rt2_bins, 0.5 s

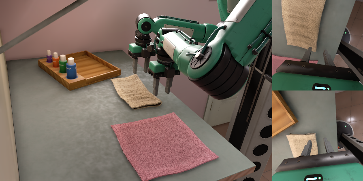R 359 -208 54, 1 -1 -100, -96 -29 -1, 43. L 305 -13 56, 1 -1 -100, -96 -30 -1, 43. Base. Camera 545 823 523, -15 -86 -48, -99 13 7

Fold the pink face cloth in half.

0 134 212 139 128 128 128 156 133 214 138 128 128 128 156 128 128 128
